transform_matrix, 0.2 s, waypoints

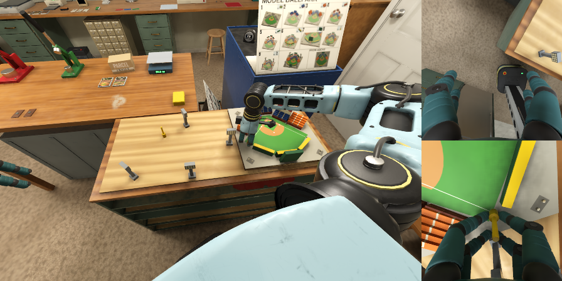R 385 -383 46, -3 1 -100, -71 70 3, 13, tips 18 -11 132, 19 18 131, -19 7 131, -19 -7 131. L 467 307 248, 0 0 -100, 0 -100 0, 112, tips 19 66 131, 19 -66 131, -19 -66 131, -19 66 131. Base. Head -32 53. Camera 116 -40 579, 51 -32 -80, -53 -85 0
right matrix: -0.702 -0.712 -0.027 0.385 -0.712 0.702 0.012 -0.383 0.011 0.028 -1.000 0.046; gripper: 0.013; thumb: 0.018 -0.011 0.132; index: 0.019 0.018 0.131; middle: -0.019 0.007 0.131; ring: -0.019 -0.007 0.131
left matrix: 1.000 0.000 -0.002 0.467 0.000 -1.000 0.000 0.307 -0.002 0.000 -1.000 0.248; gripper: 0.112; thumb: 0.019 0.066 0.131; index: 0.019 -0.066 0.131; middle: -0.019 -0.066 0.131; ring: -0.019 0.066 0.131
base: 0.000 0.000 0.000
head: -0.560 0.918

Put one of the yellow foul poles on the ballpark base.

right matrix: -0.702 -0.712 -0.027 0.385 -0.712 0.702 0.012 -0.383 0.011 0.028 -1.000 0.057; gripper: 0.022; thumb: 0.018 -0.018 0.131; index: 0.019 0.025 0.131; middle: -0.019 0.015 0.131; ring: -0.019 -0.016 0.131
left matrix: 1.000 0.000 -0.002 0.467 0.000 -1.000 -0.001 0.307 -0.002 0.001 -1.000 0.248
head: -0.558 0.919
